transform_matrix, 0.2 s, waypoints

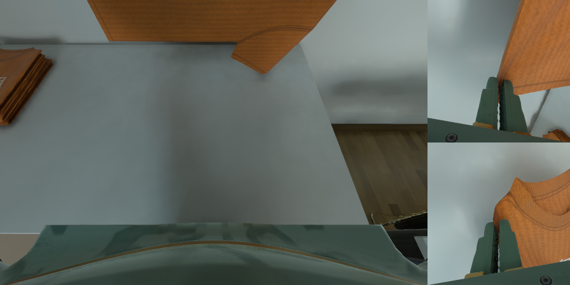R 695 -309 523, 85 0 -53, -53 -1 -85, 4. L 702 315 520, 84 1 -54, -54 0 -84, 5. Base. Head 0 63. Camera 173 0 472, 45 0 -89, 0 -100 0
right matrix: 0.004 -0.532 0.847 0.695 -1.000 -0.006 0.001 -0.309 0.004 -0.847 -0.532 0.523; gripper: 0.004
left matrix: 0.012 -0.541 0.841 0.702 -1.000 -0.001 0.013 0.315 -0.006 -0.841 -0.541 0.520; gripper: 0.005
base: 0.000 0.000 0.000
head: -0.001 1.098

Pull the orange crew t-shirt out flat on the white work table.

right matrix: 0.002 -0.497 0.868 0.696 -1.000 -0.005 -0.001 -0.310 0.004 -0.868 -0.497 0.543; gripper: 0.006
left matrix: 0.009 -0.507 0.862 0.704 -1.000 0.000 0.011 0.315 -0.005 -0.862 -0.507 0.541; gripper: 0.006
